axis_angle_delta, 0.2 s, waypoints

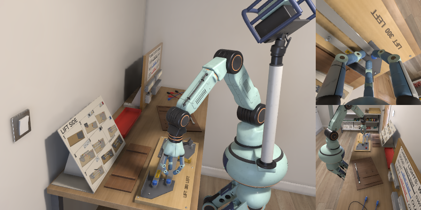R 325 395 82, 1 0 -100, -27 96 0, 22, tips 0 -17 146, 16 10 148, -18 12 149. Base. Camera 247 1396 784, 15 -91 -38, -98 -20 9

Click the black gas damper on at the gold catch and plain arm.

position: -0.1 -4.8 0.9; rotation: -0.07 0.03 -1.00 5.4; gripper: 3.7; thumb: 0.0 -0.9 0.0; index: 0.7 0.3 -0.2; middle: -0.5 0.2 -0.2
base: 0.0 0.0 0.0
